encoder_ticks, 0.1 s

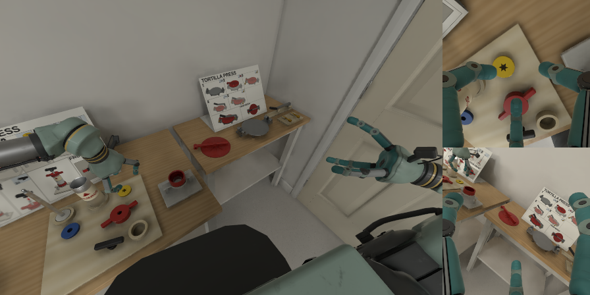R joints 1 127 -81 121 27 99 72, 277 -440 270, 79 60 -7, 60 -80 -4, 142, tips 0 -82 147, 71 41 147, -71 41 147. L joints 97 38 -107 100 -119 82 -39, 550 186 92, 19 -4 -98, 18 -98 7, 60, tips 0 42 144, 32 -18 139, -31 -18 138. Torso joints 344. Base. Camera 101 -30 575, 68 -25 -69, -35 -94 0
2062,3496,1127,3430,2350,3173,2866,142,0,-82,147,71,41,147,-71,41,147,3154,2479,826,3185,696,2978,1600,60,0,42,144,32,-18,139,-31,-18,138,344,0,0,2048

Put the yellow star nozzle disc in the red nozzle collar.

2063,3496,1127,3431,2349,3173,2866,142,0,-82,147,71,41,147,-71,41,147,3153,2441,777,3034,818,3020,1261,56,0,40,141,32,-18,138,-32,-19,138,344,0,0,2048
